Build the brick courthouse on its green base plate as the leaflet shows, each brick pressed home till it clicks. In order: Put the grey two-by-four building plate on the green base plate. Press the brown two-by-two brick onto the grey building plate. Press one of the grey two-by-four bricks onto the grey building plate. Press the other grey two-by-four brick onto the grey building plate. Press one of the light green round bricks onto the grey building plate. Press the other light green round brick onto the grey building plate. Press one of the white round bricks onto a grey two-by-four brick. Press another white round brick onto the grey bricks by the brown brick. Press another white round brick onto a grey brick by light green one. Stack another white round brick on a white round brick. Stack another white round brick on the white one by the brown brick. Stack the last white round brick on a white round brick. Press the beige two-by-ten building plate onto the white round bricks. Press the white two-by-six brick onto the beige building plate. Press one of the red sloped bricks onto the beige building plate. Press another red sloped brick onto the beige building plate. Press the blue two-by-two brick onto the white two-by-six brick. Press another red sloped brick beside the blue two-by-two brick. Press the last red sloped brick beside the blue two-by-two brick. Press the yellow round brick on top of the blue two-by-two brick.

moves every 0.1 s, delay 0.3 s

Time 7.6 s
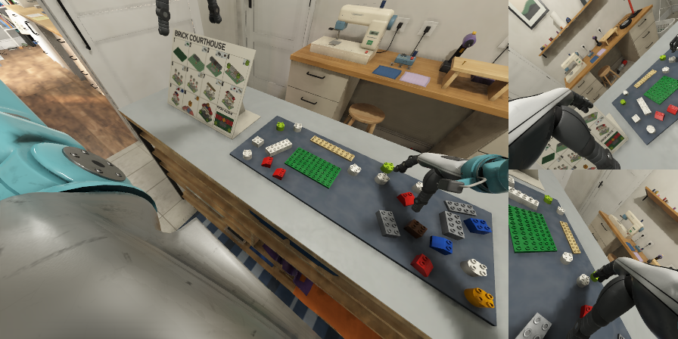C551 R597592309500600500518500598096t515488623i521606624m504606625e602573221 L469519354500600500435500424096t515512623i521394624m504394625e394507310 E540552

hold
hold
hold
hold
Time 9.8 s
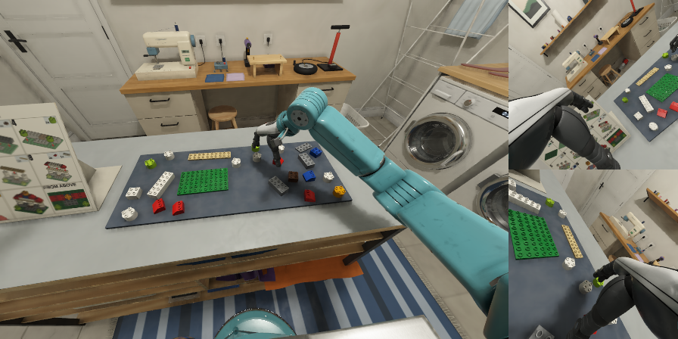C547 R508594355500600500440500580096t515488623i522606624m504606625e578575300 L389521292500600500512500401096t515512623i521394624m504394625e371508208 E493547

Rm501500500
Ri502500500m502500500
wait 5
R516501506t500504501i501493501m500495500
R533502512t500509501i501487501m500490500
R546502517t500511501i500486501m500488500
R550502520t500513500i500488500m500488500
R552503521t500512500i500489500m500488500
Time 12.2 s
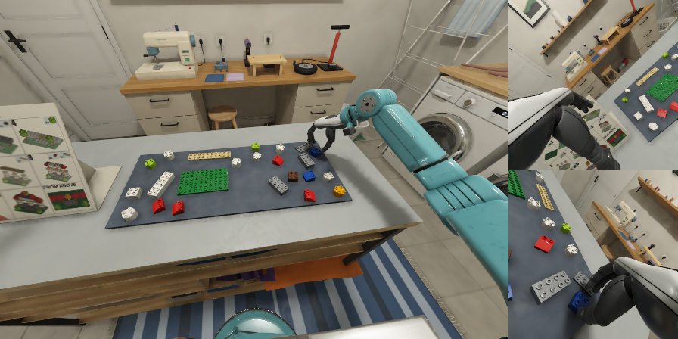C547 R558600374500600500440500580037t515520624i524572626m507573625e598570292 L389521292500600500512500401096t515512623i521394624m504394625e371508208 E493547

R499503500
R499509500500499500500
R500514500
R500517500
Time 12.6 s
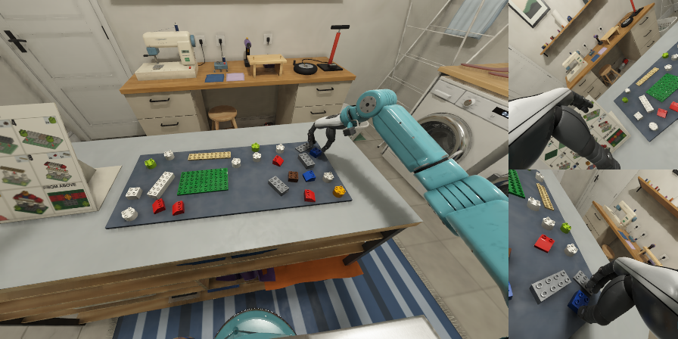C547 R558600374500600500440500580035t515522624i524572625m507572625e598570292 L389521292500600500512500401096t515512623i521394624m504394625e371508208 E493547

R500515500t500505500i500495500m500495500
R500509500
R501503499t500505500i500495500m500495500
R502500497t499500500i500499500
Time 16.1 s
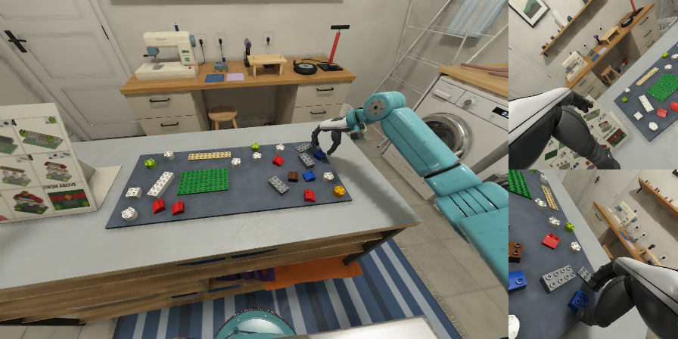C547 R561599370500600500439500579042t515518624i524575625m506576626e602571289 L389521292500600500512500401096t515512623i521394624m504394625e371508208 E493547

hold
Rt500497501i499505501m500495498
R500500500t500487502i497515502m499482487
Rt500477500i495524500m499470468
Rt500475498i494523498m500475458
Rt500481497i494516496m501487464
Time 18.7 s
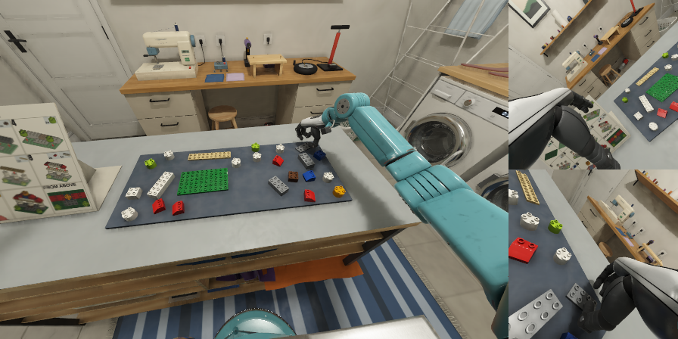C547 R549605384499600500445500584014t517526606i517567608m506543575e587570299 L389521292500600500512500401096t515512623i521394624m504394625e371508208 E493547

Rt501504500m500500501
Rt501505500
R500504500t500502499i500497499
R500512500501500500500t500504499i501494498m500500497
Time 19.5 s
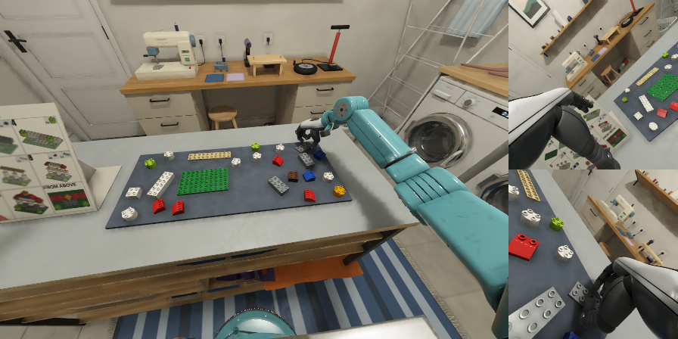C547 R549609384500600501445499584008t517529606i518562607m506543573e587571298 L389521292500600500512500401096t515512623i521394624m504394625e371508208 E493547

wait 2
R500501500
R500503500
R500505500
R500505500
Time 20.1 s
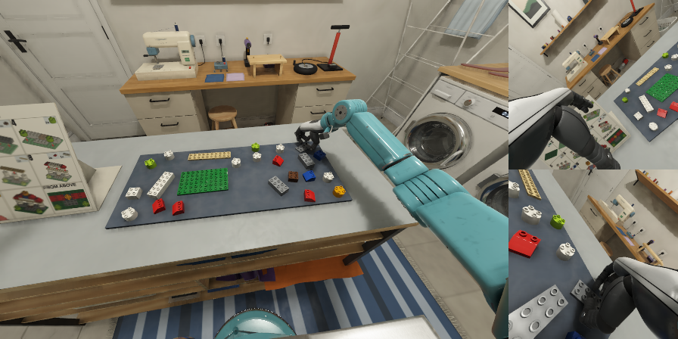C547 R549610384499600501445499584010t517529607i518565608m506543574e586572298 L389521292500600500512500401096t515512623i521394624m504394625e371508208 E493547

R500504500
hold
hold
Rt500503500i500497500
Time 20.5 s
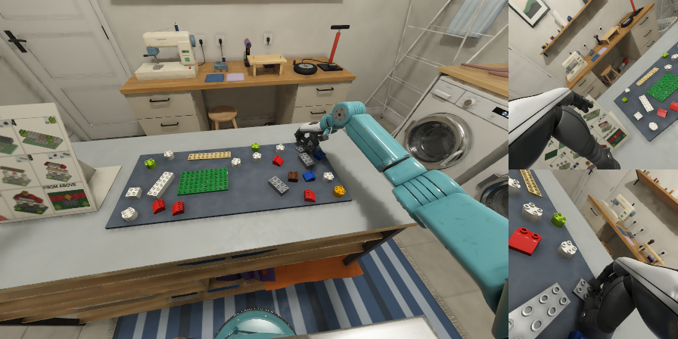C547 R549611384499600501445499584010t517529607i518565608m506543574e586573297 L389521292500600500512500401096t515512623i521394624m504394625e371508208 E493547

Rt500505500i500495500
Rt500502500
Rt500500499i500499500
Rt501503498i501497498m500500499
Rt501507497i501494497m500500497
Rt501509496i501492496
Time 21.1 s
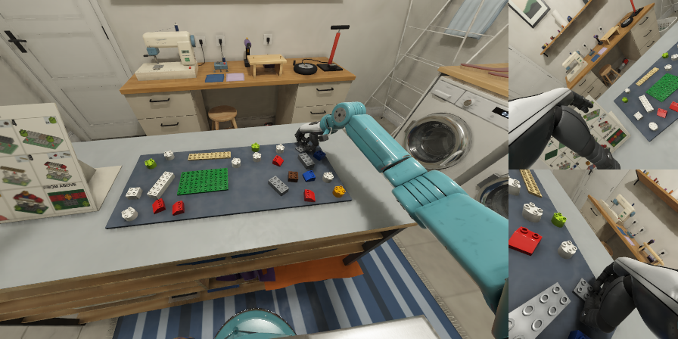C547 R549611384499600501445499584008t517530607i518562608m506543574e586573298 L389521292500600500512500401096t515512623i521394624m504394625e371508208 E493547

Rm500500497
Rt501509496m500500497
Rm500500497
Rm500500497
hold
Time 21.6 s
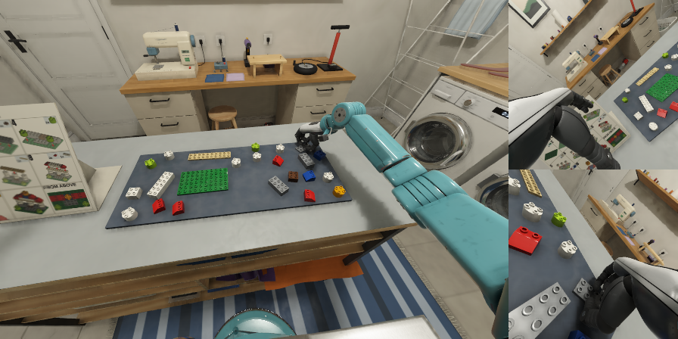C547 R549611384499600501445499584007t517530606i518562608m506543571e586573298 L389521292500600500512500401096t515512623i521394624m504394625e371508208 E493547

R500496500m500500497
R499488500
R493479497500501499500t501508497i501492497m500500497
R484475492500503499500t501505498i501495498m500500497
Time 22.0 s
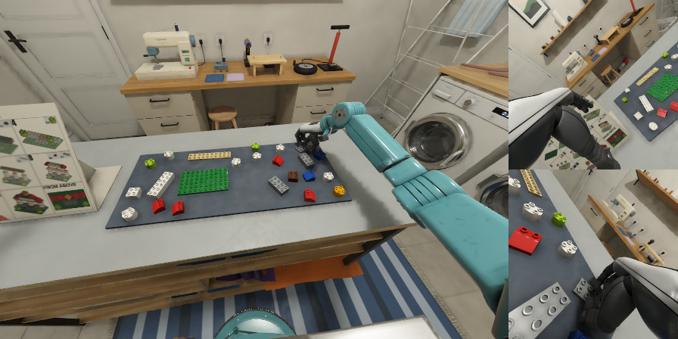C547 R549611384499600501445499584007t517531607i518562608m506543568e586573298 L389521292500600500512500401096t515512623i521394624m504394625e371508208 E493547

R472477485500504500500t501504498i501496498m500501498e501497501
R462484480500505500500t501505498i501495498
R455491477500506500500t501506497i501494497m500501499
R452496476499506500500t500507497
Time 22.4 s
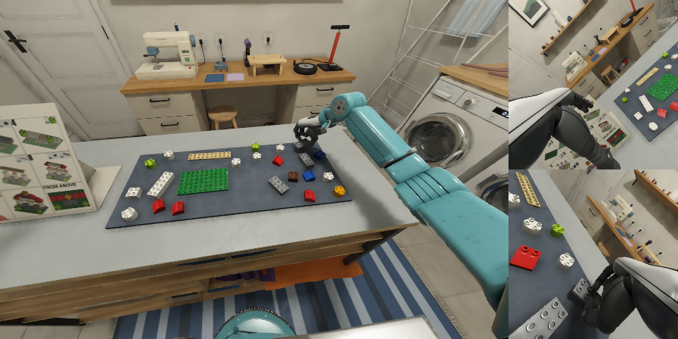C547 R544603382500600501447499585007t517531607i518562608m506544564e587571298 L389521292500600500512500401096t515512623i521394624m504394625e371508208 E493547

R452499475499506500500t500508496i501493496
R452501475500507500500t501509496i502492496
R452502475500507501500i502491496
R452503476500506501500
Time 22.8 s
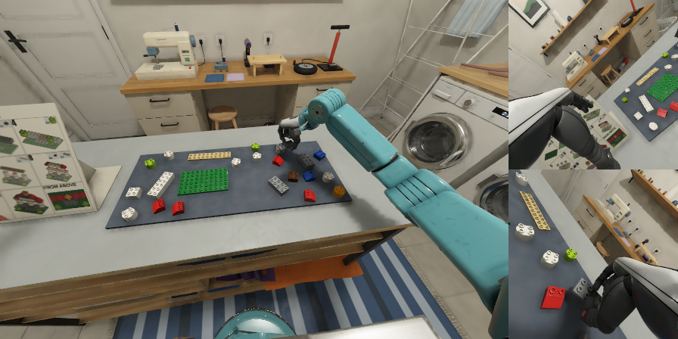C547 R526599372501600501455500589008t518531607i518562608m506545563e583573299 L389521292500600500512500401096t515512623i521394624m504394625e371508208 E493547

R452504476499506500500
R452504475499506500500
R453504475500507500500
R453505476500507500500
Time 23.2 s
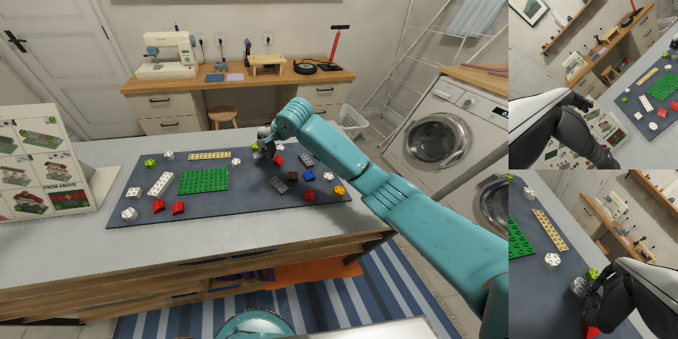C547 R506600362500600501464499593008t518531607i518562608m506545563e572577299 L389521292500600500512500401096t515512623i521394624m504394625e371508208 E493547

R453505476500506500500e461500499
R452506476500506500500e460499497
R453506476500506500500e460497495
R455506476500506500500e463490498
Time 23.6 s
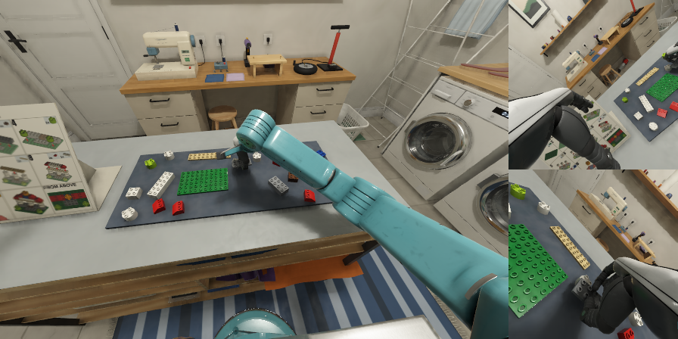C547 R486602352500600500473500596008t518531607i518562608m506545563e557580299 L389521292500600500512500401096t515512623i521394624m504394625e371508208 E493547

R460506479500505500500e470484502
R468507483500504500500e476484502
R477506488500503500500e482488500
R485506492500502500500e487493499
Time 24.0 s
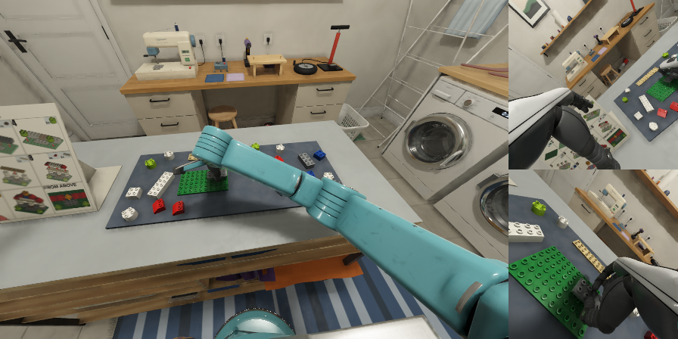C547 R467605342500600500482500598008t518531607i518562608m506545563e541578298 L389521292500600500512500401096t515512623i521394624m504394625e371508208 E493547

R491505495e493497499
R496503498500501501500t500507497i501494497e497499500
Rt500505498i500496498
hold
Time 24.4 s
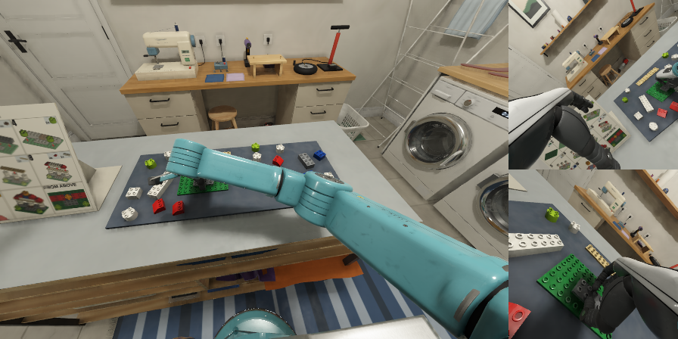C547 R458608337501600500486500599008t518531607i518562608m506545563e532573299 L389521292500600500512500401096t515512623i521394624m504394625e371508208 E493547

hold
R501501501500499500500m500500501
R502502502e504496503
R501503501e503494504
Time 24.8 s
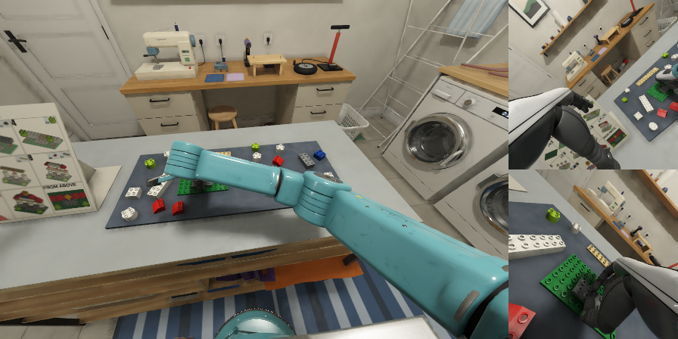C547 R457608337500600500487500599008t517531607i518562608m506545563e532572298 L389521292500600500512500401096t515512623i521394624m504394625e371508208 E493547

Re501494504
R500501499
R501501499e503495504
R501501500e503493504
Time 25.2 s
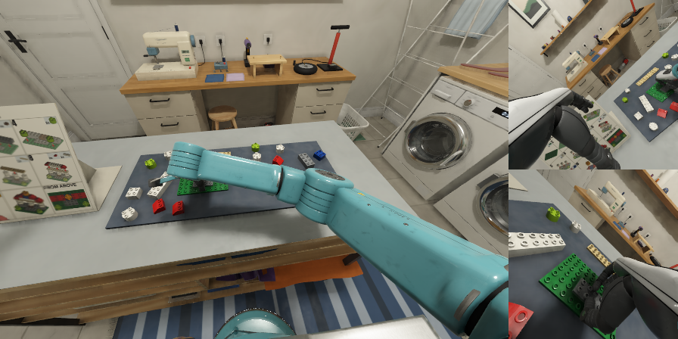C547 R457609337500600500486500599008t517531607i518562608m506545564e533571299 L389521292500600500512500401096t515512623i521394624m504394625e371508208 E493547

R501502501499500500500i501495498e502493504
Re501495503
R500504501i501494498m500500499
R500507500t500506497i501494497e501497502
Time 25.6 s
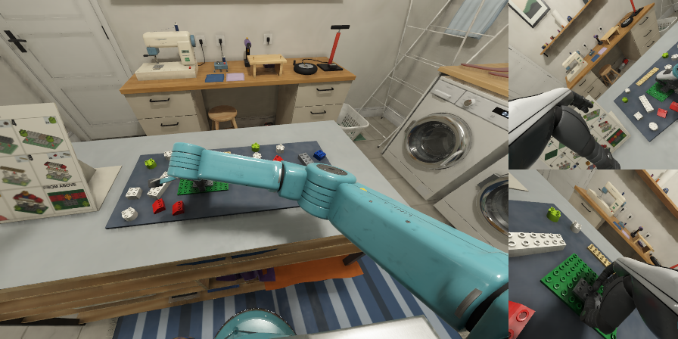C547 R457609337500600500486500599007t517531607i518562608m506545564e533569301 L389521292500600500512500401096t515512623i521394624m504394625e371508208 E493547

R500511500t500507497i501493497e501497502
R501515499t501508497e501499501
R501518499t501509497i501491497e501502499
R501518500t501509497e500504499
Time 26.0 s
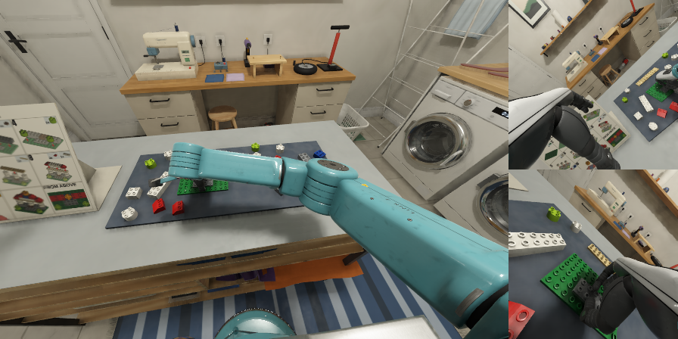C547 R457609337500600500486500599008t517531606i518562607m506545563e534567302 L389521292500600500512500401096t515512623i521394624m504394625e371508209 E493547

hold
hold
hold
hold
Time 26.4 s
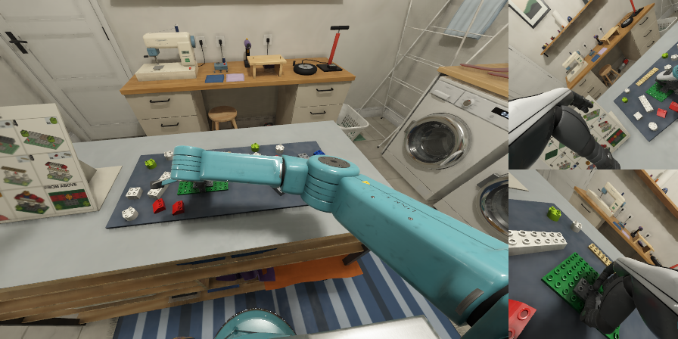C547 R457610337499600501486499599008t517531606i518563607m506545563e534565303 L388521292500600500512500401096t515512623i521394624m504394625e370508209 E493547

R501508500499500499500e501497501
R501502500t501507498i501493498e502490504
R501499500500500500500t500502499i500497499e501492504
R501498500t500500499i500501499e501496502
R500494500t500498500i500502500e500493502
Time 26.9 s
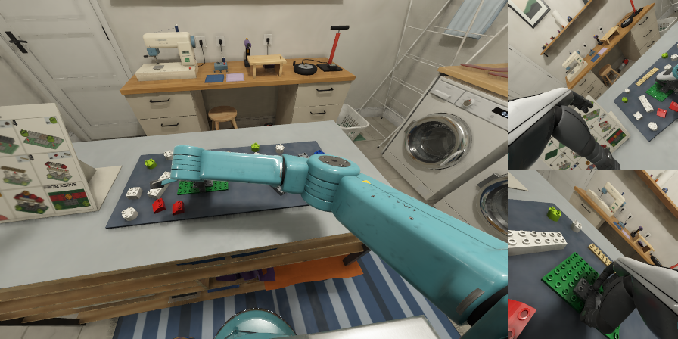C547 R457610337499600501486499599008t517531606i518563607m506545563e534564304 L389521292500600500512500401096t515512623i521394624m504394625e371508209 E493547

R499489500t500497501i500502500e499488503
R499483500t500497500i500502500m500500501e500484504
R500480500m500499505e500484504
R500486500t500499500m500500506
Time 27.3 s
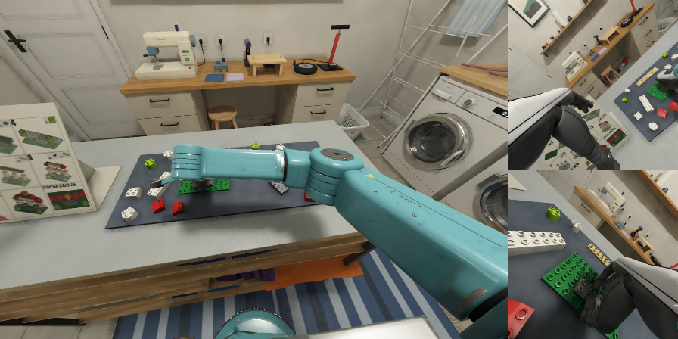C547 R458609337499600501486499599008t517531606i518564607m506545563e535561304 L389521292500600500512500401096t515512623i521394624m504394625e371508208 E493547

Ri500501501m500500506
Rm500500506
Rm500499505
hold
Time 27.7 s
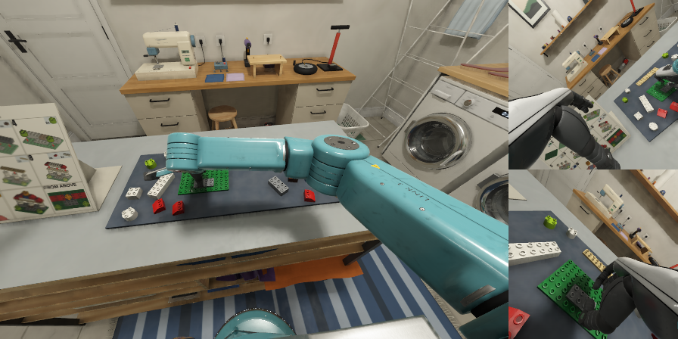C547 R457603337499600501486499599012t517528606i518565607m506544566e535556306 L389521292500600500512500401096t515512623i521394624m504394625e371508208 E493547

Rt500499501i499502502m500500502
Rt501494509i499509511m499501513
Rt501481517i501524517m499510533
Rt501471516i503533513m499539547
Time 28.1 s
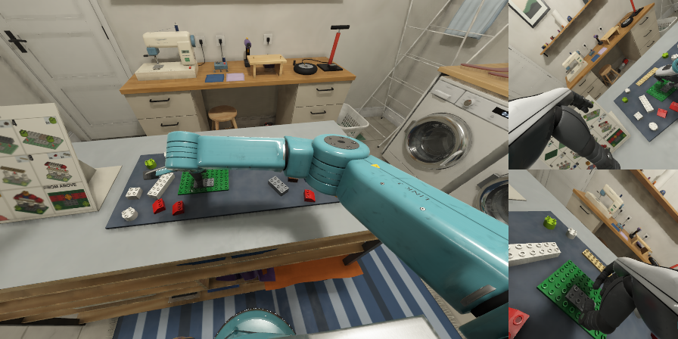C547 R457602337499600501486499599012t517527606i518566608m506543573e535556306 L389521292500600500512500401096t515512623i521394624m504394625e371508208 E493547

Rt499470508i505525505m500560537
Rt498478500i504512500m501545519
Rt497489498i504506499m501526502
Rt498495499m501511500
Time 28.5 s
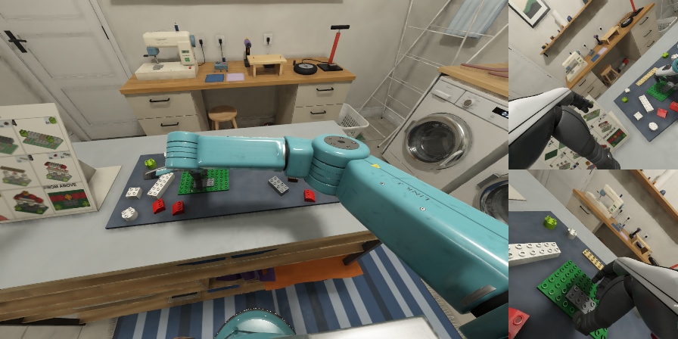C547 R457602337499600501486499599061t519504624i519596625m505564616e535556306 L389521292500600500512500401096t515512623i521394624m504394625e371508208 E493547

hold
Rm500504500
hold
hold
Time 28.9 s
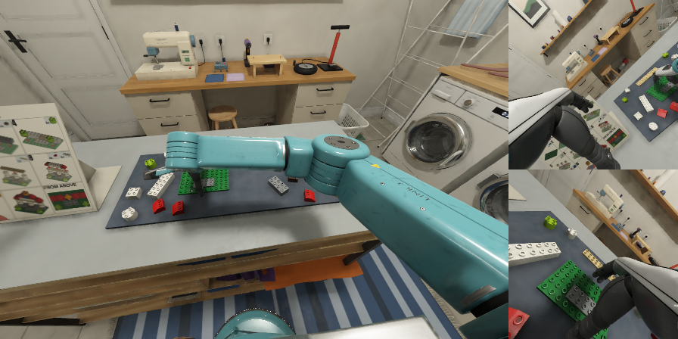C547 R457602337499600501486499599096t516489623i523605624m506602625e535556306 L389521292500600500512500401096t515512623i521394624m504394625e371508208 E493547

R516499502500492500500t500505501i500490501m500495500
R533498503500483500500t500511501i500485501m500489500
R548497505500477500500t500512501i500486501m500488500
R553496505499474499500t500513500i500488500m500488500e571495506
R555495505499473499500t499512500i500488500m500488500e572492500
